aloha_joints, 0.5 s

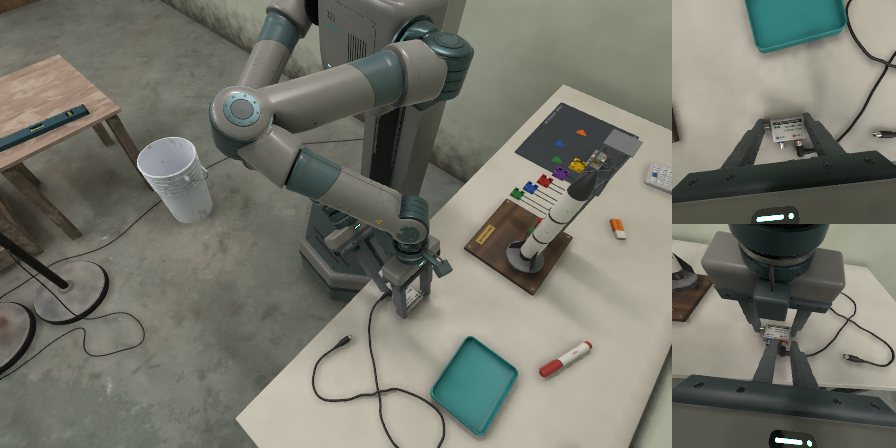R joints 58 -15 -87 91 -128 50 9, 355 442 847, -8 78 -62, 100 9 0, 23. L joints 95 -14 116 139 116 58 -36, 327 504 817, -2 26 -97, 100 9 0, 72. Torso joints 656. Camera 681 664 1612, -35 -45 -82, -79 61 0
[1.657, -0.236, 2.032, 2.422, 2.024, 1.004, -0.626, 0.56, 1.018, -0.270, -1.516, 1.583, -2.232, 0.866, 0.152, 0.18, 0.656]

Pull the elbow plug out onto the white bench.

[1.657, -0.236, 2.033, 2.423, 2.026, 1.005, -0.628, 0.48, 0.981, -0.309, -1.540, 1.500, -2.259, 0.823, 0.129, 0.18, 0.656]
